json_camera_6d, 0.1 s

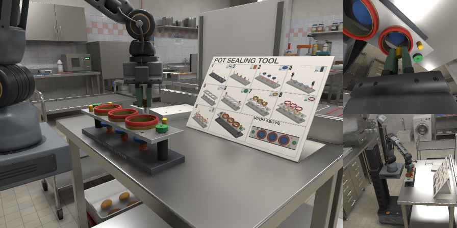R -70 -33 617, 1 97 25, 100 0 -2, 13. Base. Camera 273, -1 -97 -24
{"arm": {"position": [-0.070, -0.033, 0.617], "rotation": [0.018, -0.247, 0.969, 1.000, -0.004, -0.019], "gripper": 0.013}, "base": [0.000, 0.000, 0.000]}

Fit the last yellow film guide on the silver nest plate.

{"arm": {"position": [-0.073, -0.011, 0.571], "rotation": [0.018, -0.240, 0.971, 1.000, -0.004, -0.019], "gripper": 0.008}, "base": [0.000, 0.000, 0.000]}
